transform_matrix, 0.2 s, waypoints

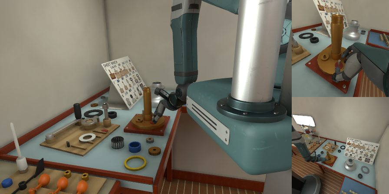R 489 216 51, 15 56 -81, 96 -27 -1, 24, tips 17 20 106, 17 74 108, 6 44 74. Base. Camera -303 359 408, 94 -14 -30, -16 -99 -4
matrix: 0.222 0.964 0.147 0.489 0.783 -0.266 0.562 0.216 0.581 -0.010 -0.814 0.051; gripper: 0.024; thumb: 0.017 0.020 0.106; index: 0.017 0.074 0.108; middle: 0.006 0.044 0.074
base: 0.000 0.000 0.000

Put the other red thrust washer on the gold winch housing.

matrix: 0.220 0.973 0.067 0.456 0.816 -0.222 0.534 0.221 0.535 -0.063 -0.843 0.075; gripper: 0.025; thumb: 0.017 0.019 0.107; index: 0.017 0.075 0.108; middle: 0.006 0.043 0.073
